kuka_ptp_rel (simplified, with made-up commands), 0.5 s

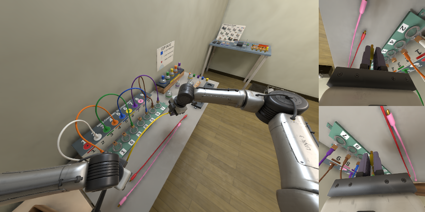R joints 94 55 -100 102 86 -66 -43, 567 -281 120, 25 16 -95, -97 0 -26, 12. L joints 107 26 -111 130 84 -72 54, 377 63 122, 15 -1 -99, 76 65 11, 12. Torso joints 415. Base. Camera 232 -34 604, 62 -30 -73, -43 -90 0

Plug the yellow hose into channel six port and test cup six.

R: PTP_REL {A1 -1.30, A2 -0.14, A3 2.89, A4 2.11, A5 3.76, A6 7.57, A7 16.82}
R: GRIP(0.0)
L: PTP_REL {A1 -1.20, A2 3.37, A3 1.86, A4 0.25, A5 -11.63, A6 5.07, A7 7.20}
L: GRIP(0.0)
SET_torso({t1 1.1})
